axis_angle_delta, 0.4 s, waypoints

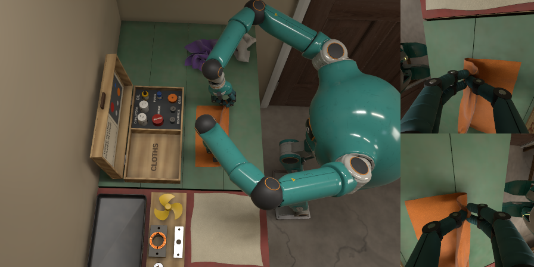R 472 -125 832, -31 0 -95, -95 0 31, 0, tips 0 -6 143, 12 7 145, -12 6 144. L 489 97 836, -32 0 -95, 95 0 -32, 0, tips 0 5 142, 12 -5 144, -12 -7 144. Base. Camera 614 646 2126, -3 -44 -90, -100 -2 4

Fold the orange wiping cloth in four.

right position: -0.1 0.0 -0.7; rotation: 0.05 1.00 0.00 2.8; thumb: 0.0 2.5 -1.7; index: 0.0 -2.1 -1.2; middle: 0.0 -2.0 -1.1
left position: -0.1 0.0 -0.8; rotation: 0.02 1.00 -0.01 2.5; thumb: 0.0 -2.5 -1.7; index: 0.0 1.9 -1.1; middle: 0.0 2.1 -1.1
base: 0.0 0.0 0.0
